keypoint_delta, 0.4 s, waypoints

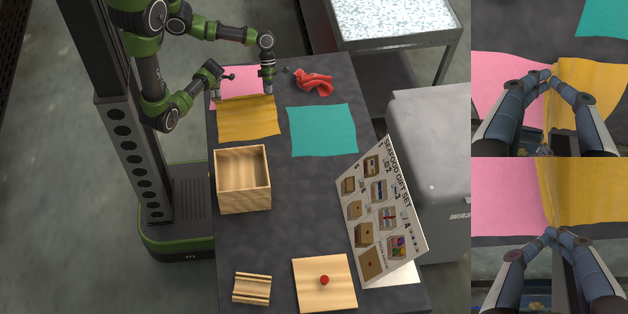R -180 1487 1366, 0 100 3, 9 3 -100, 0, tips 0 -5 146, 12 2 147, -12 5 148. L 37 1494 1388, 0 100 8, 9 8 -99, 0, tips 0 7 147, 12 -6 148, -12 -6 148. Base. Camera 1566, -5 81 58, 100 7 0

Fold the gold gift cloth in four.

R504493467499498510499500501t500510495i500493497m500490496 L504494465499500514499498514t500487494i500512495m500508496 B500500500
